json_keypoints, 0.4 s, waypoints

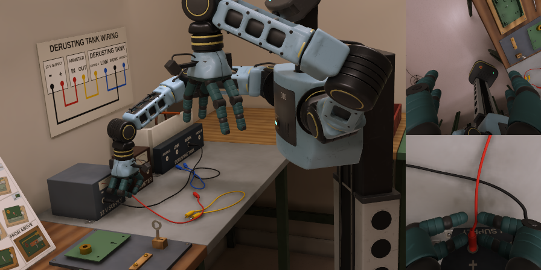R 562 -233 34, 3 -2 -100, 57 82 1, 11, tips 19 -15 108, 19 13 107, -19 14 107, -19 -16 108. L 362 360 408, 0 0 -100, 43 -90 0, 112, tips 19 66 131, 19 -66 131, -19 -66 131, -19 66 131. Base. Camera 506 1359 664, -12 -96 -27, -99 14 -7
{"right": {"points": [557.6, -231.0, 153.7, 552.7, -246.0, 33.8, 570.6, -220.1, 33.9], "thumb": [18.6, -14.9, 107.6], "index": [18.6, 12.8, 107.1], "middle": [-18.6, 13.8, 106.7], "ring": [-18.6, -15.9, 107.7]}, "left": {"points": [362.0, 359.5, 528.0, 389.9, 300.3, 407.8, 333.7, 419.4, 408.2], "thumb": [18.6, 66.1, 131.0], "index": [18.6, -66.1, 131.0], "middle": [-18.6, -66.1, 131.0], "ring": [-18.6, 66.1, 131.0]}, "base": [0.0, 0.0, 0.000]}

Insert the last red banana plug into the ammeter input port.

{"right": {"points": [557.8, -230.6, 153.9, 547.9, -253.1, 33.9, 575.8, -212.6, 34.1], "thumb": [18.6, -23.2, 109.2], "index": [18.6, 23.3, 108.6], "middle": [-18.6, 23.2, 108.9], "ring": [-18.6, -22.5, 108.8]}, "left": {"points": [362.2, 359.8, 527.9, 390.1, 300.4, 407.8, 333.9, 419.5, 408.1]}}
